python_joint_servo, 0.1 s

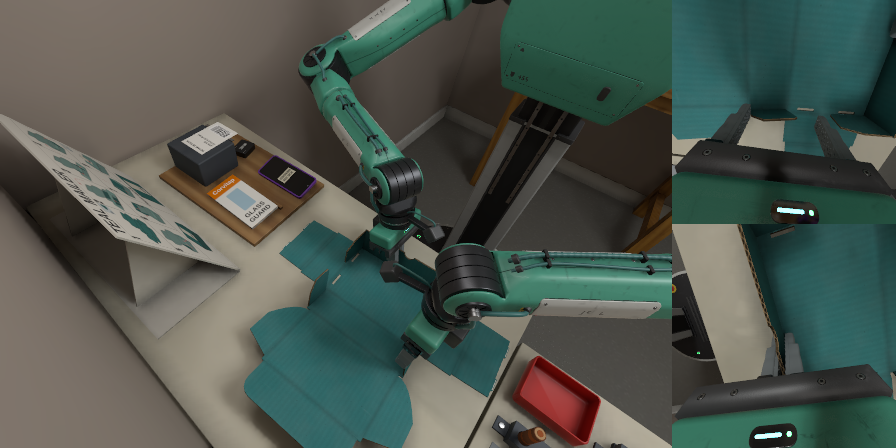R joints 51 34 -73 101 62 -77 -25, 540 -86 18, 4 24 -97, 100 -5 3, 5. L joints 70 15 -84 70 72 -82 -39, 674 38 59, 1 -4 -100, -100 5 -1, 86. Torso joints 764. Base. Camera 956 38 626, -53 -36 -77, -63 78 6
right.servo_j([0.898, 0.585, -1.278, 1.760, 1.087, -1.336, -0.442])
right.gripper.move(0.005)
left.servo_j([1.222, 0.264, -1.458, 1.215, 1.265, -1.431, -0.674])
left.gripper.move(0.086)
torso.move(0.764)
base.move(0.000, 0.000, 0.000)

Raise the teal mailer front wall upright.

right.servo_j([0.899, 0.583, -1.277, 1.757, 1.090, -1.338, -0.441])
right.gripper.move(0.006)
left.servo_j([1.221, 0.297, -1.453, 1.307, 1.265, -1.456, -0.622])
